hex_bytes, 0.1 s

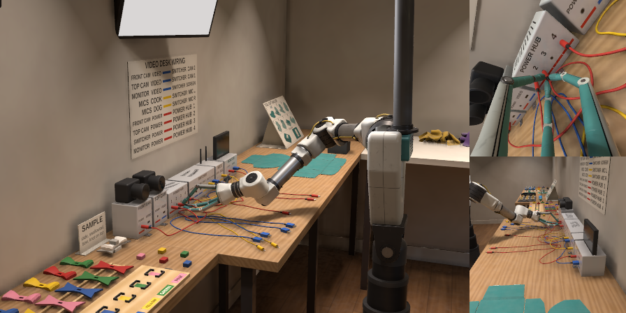R -184 677 2129, -90 36 24, 35 93 -9, 7, tips 0 -12 200, 8 4 200, -6 4 200. Base. Camera 717, 0 22 98, 100 0 0

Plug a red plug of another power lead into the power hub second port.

7F57F17F8800800800FFF8008008008008008008057F67F4800800800
